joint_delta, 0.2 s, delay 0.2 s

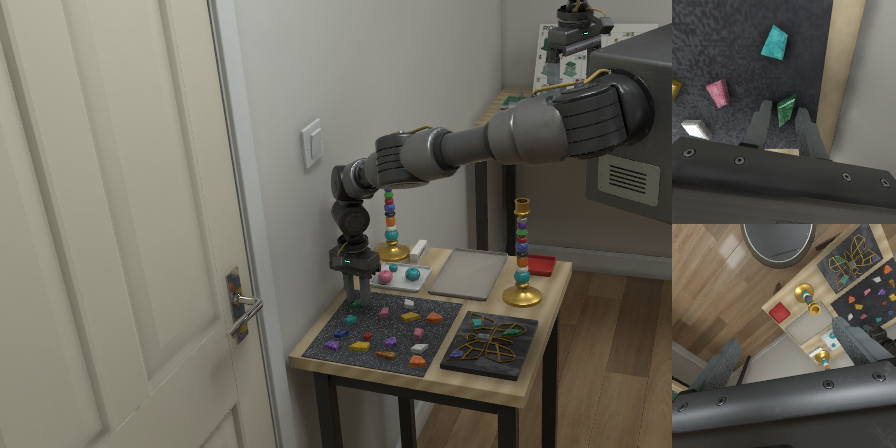R joints 133 8 -86 126 -69 39 -143, 316 -32 484, 0 0 -100, 0 100 0, 110. L joints 72 18 -111 36 -61 10 39, 627 324 20, 0 1 -100, 97 25 0, 30. Torso joints 856. Camera -698 1339 989, 73 -54 -42, -62 -78 -9

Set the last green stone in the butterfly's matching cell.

L497496498492503502498500
